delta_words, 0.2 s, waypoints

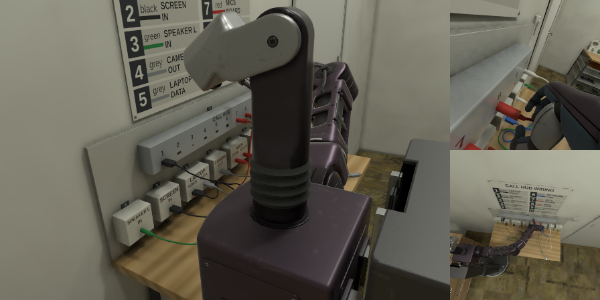R 91 361 1098, -35 91 21, 54 2 84, 14, tips 14 21 91, 14 58 92, 6 37 62, -9 34 55, -18 33 50. Base. Camera 1422, -2 40 92, 100 5 0

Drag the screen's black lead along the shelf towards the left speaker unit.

R right 57 up 20 near 36 tipaway 0 close 1t500500499i500500500m500500501r500500500l500500500
